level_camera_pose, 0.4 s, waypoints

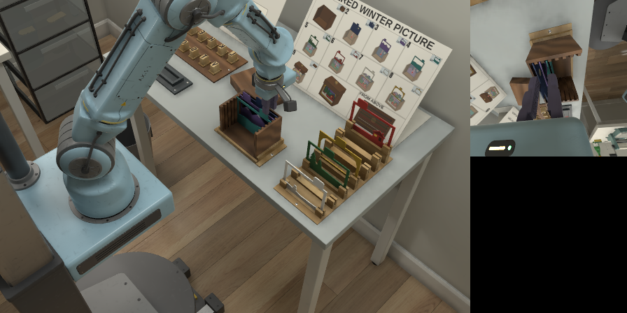R 69 893 897, 0 100 0, -73 0 -68, 15. Camera 1040, -1 77 64, 100 1 0
R517723474500600500427500432015

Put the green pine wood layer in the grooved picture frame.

R538715456500600500426500433015
